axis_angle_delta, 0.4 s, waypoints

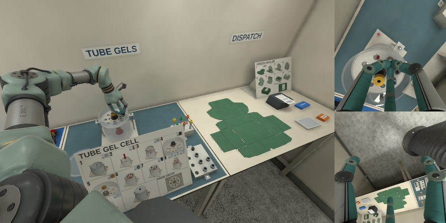R 309 -460 1345, 0 0 -100, 0 100 0, 142, tips 0 -82 147, 71 41 147, -71 41 147. L 465 598 1037, 16 -12 -98, 47 -86 19, 3, tips 0 11 147, 7 -4 147, -8 -4 147. Base. Head 33 40. Camera 96 47 1550, 64 41 -65, 54 -84 0

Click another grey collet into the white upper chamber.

right position: 0.0 -0.1 0.0; rotation: 0.22 -0.94 -0.28 0.1
left position: 0.1 -0.3 -2.0; rotation: 0.69 0.72 0.02 2.5; gripper: 0.0; thumb: 0.0 -0.6 -0.1; index: -0.6 0.3 -0.2; middle: 0.6 0.3 -0.2
base: 0.0 0.0 0.0
